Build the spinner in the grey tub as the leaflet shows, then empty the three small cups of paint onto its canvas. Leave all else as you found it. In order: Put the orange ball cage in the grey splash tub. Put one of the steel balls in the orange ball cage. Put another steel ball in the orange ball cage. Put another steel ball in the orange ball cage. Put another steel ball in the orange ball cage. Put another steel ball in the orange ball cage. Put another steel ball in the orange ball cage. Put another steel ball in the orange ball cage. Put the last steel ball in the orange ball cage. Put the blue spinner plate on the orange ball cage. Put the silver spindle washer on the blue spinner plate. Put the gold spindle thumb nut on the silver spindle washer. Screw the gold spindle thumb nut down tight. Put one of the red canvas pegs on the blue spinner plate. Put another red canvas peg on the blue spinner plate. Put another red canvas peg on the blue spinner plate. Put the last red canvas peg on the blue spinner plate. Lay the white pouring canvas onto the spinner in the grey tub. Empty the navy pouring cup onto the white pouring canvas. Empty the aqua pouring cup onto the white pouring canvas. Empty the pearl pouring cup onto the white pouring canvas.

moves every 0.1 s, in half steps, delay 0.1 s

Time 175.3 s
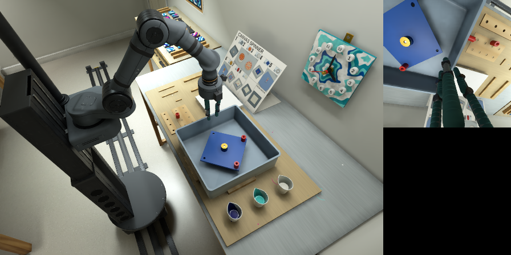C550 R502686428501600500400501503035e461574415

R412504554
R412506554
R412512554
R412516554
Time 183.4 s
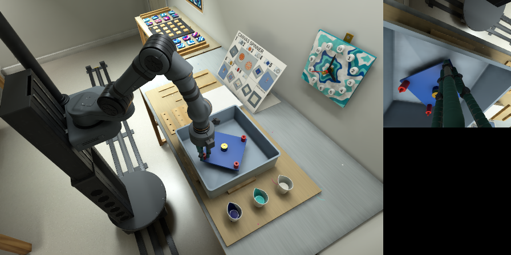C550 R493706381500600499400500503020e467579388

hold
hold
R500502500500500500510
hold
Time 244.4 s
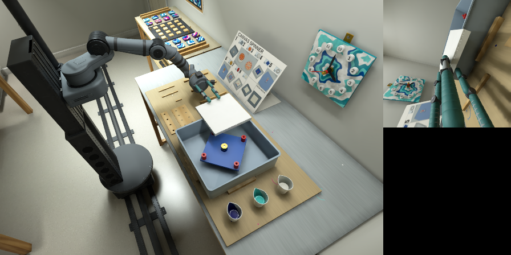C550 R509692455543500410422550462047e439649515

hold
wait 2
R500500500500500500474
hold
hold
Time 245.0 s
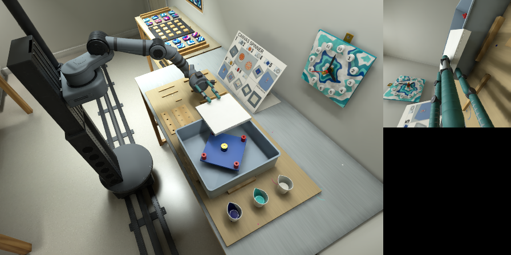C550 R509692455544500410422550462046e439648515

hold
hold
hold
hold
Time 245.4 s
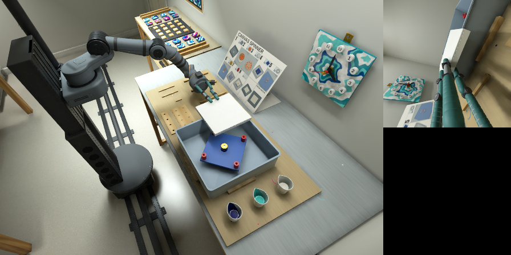C550 R509692455544500410422550462028e439648515

hold
hold
hold
R500480500
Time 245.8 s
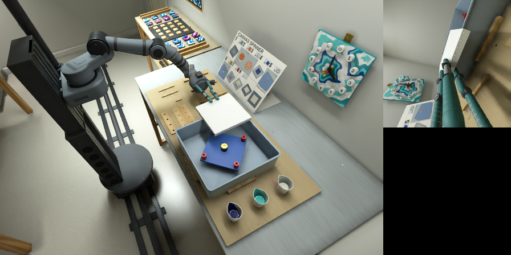C550 R510692455544500410422550462028e439648515

R499462496499498501500
R495454483500492500500
R492458461500486500500
R490472437500480503500
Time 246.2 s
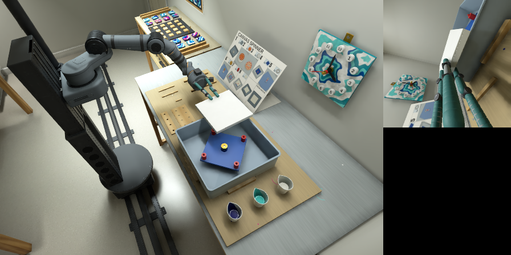C550 R509685453548501412424550459028e438639514

R485488420502474506500
R483496411502470506500
R481496410504468504500
R483494408505468506500
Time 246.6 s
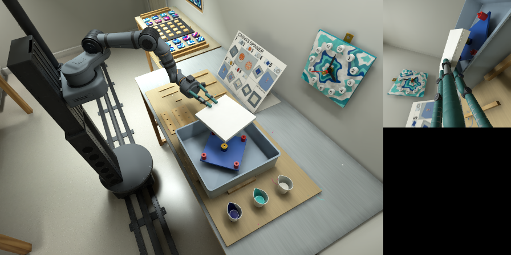C550 R506683435566506425433548444028e436625498

R484494410504466507500
R485496411502466506500
R484496410504466504500
R485494414504468504500e463474353
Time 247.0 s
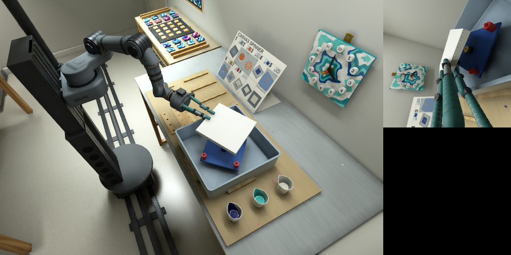C550 R502682416583513445447548431028e430616469

R483494421504470504500
R488496441500478503500
R492494461499486501500
R498496483
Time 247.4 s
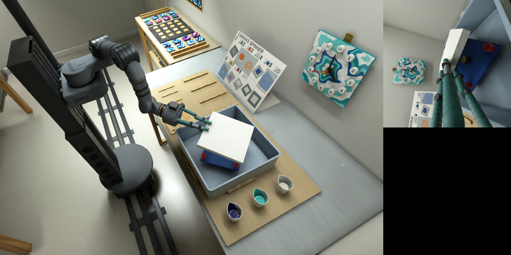C550 R499682401591517463460549423028e422612442

R500496494499498499500
hold
hold
hold
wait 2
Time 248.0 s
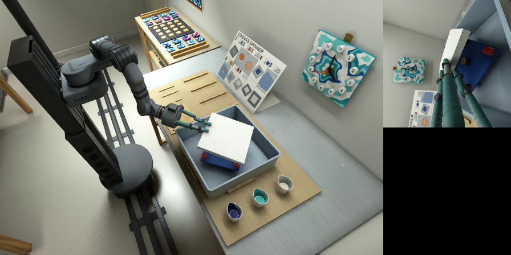C550 R499681400592518465461549422028e421611438

R500500500500498497500
R500504500500498500500
R497512500502498506500
R496520501505498509500
R496524501504498507500
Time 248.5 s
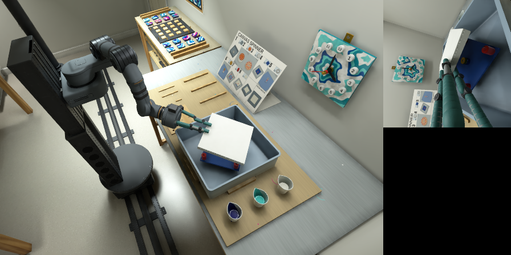C550 R499683400592520466461549422028e421611437

R499524501501498504500
R499520501
R497514500500500500500
R497512500
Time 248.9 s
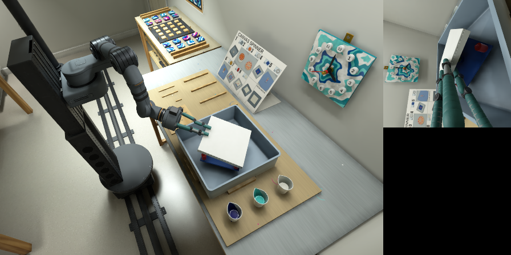C550 R498688400591525468460549423028e422612436

R499508499
R500504500
R500500500500500500510
R500494500501500501507
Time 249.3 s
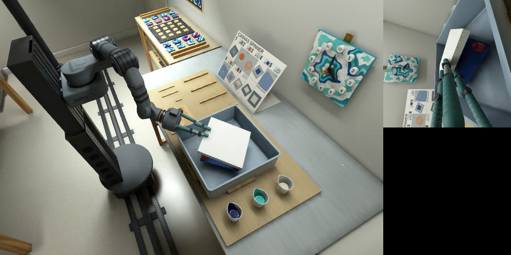C550 R498690400591525468459549423028e422614435

R500492500501500501519
R500494500500500503500
R500498500501500504523
R501500501502500506500
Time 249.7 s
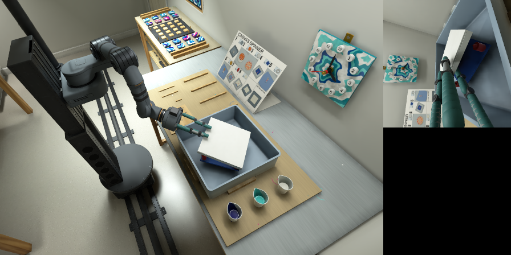C550 R498689400591527468459549423043e422612436

R503500500502500506520
R504500499502500506500
R504502499502500509519
R506504498502500509500
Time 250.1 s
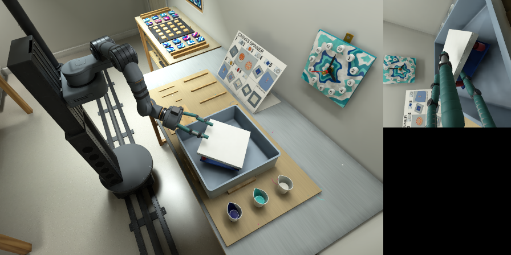C550 R499689400590531468456548424071e422609436

R504506499502500506515
R501512499502500506500
R500514500501500507500
R500514500502500509500
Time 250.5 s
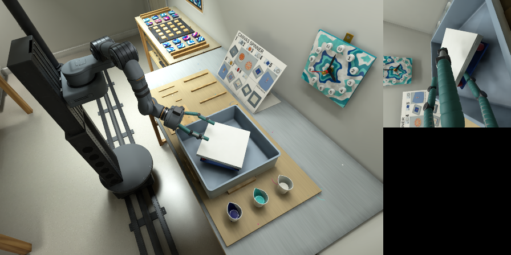C550 R499690400588536469454547425090e423607436

R500514500
R500512500
R500512500
R500512500
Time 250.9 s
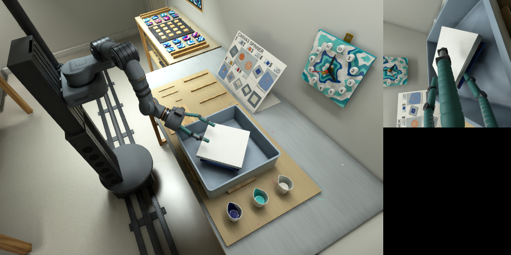C550 R499693400586540469452546425090e424608436

R500508500
hold
hold
R490498504
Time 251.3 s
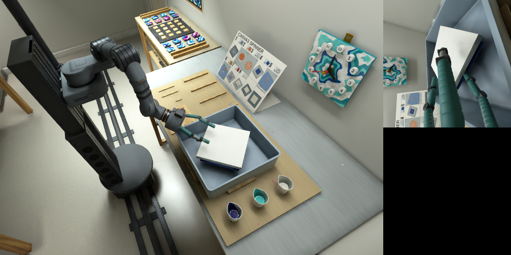C550 R499695400586540469452546425090e424609436

R480494507
R470486511
R465474512501500501500
R468458515501498501500
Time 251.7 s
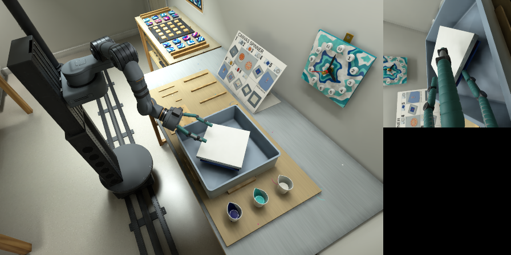C550 R496694401586540469452546425090e422607436

R474444513501498501500
R482448510500498503500
R487460506500498503500
R493480504
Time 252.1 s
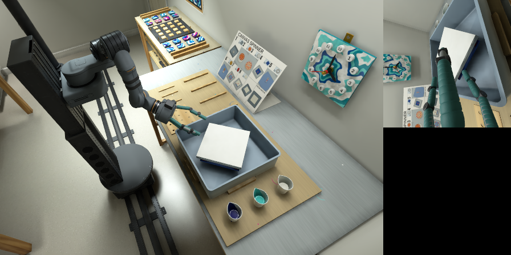C550 R490683404586542470452546425090e417596439

hold
hold
hold
hold
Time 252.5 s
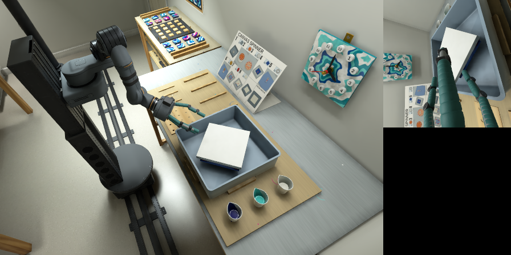C550 R489681405586542471452545425090e416593440

R500486500
R500470500
R500456500
R500450500
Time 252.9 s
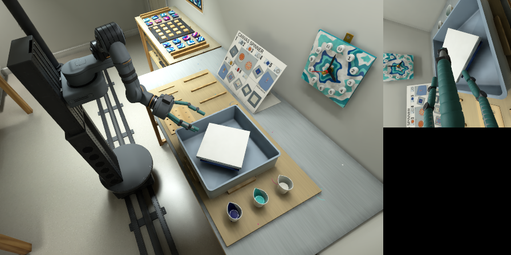C550 R489677405586542471452545425090e415591441

R500456500
R500468500
R501484499
hold
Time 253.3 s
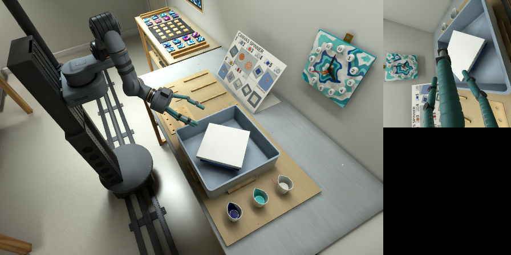C550 R489668405586542471452545425090e412583445

hold
hold
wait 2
R500502500497498503500
R499506499491498508500
